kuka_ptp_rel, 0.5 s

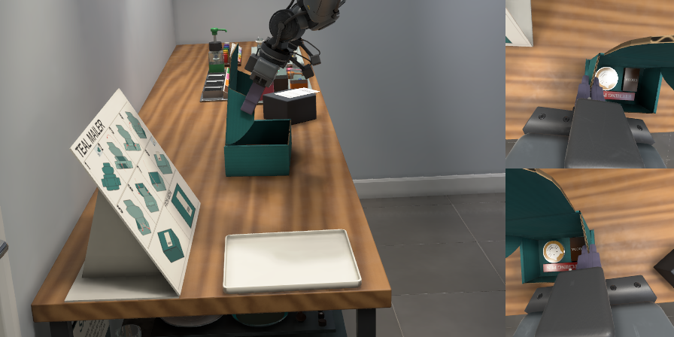R joints -57 11 -35 112 31 -16 -10, 108 -91 172, 57 11 -82, 20 -98 1, 2. L joints -36 29 -66 112 63 -35 12, 93 128 169, 47 2 -89, 2 -100 -1, 6. Torso joints 738. Base. Camera -267 1851 607, 19 -93 -32, -98 -19 -5

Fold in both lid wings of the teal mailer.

R: PTP_REL {A1 4.40, A2 -3.39, A3 -2.95, A4 -25.24, A5 6.69, A6 38.09, A7 18.40}
R: GRIP(0.0)
L: PTP_REL {A1 -3.52, A2 -12.37, A3 0.48, A4 -26.27, A5 6.92, A6 33.00, A7 16.95}
L: GRIP(0.1)
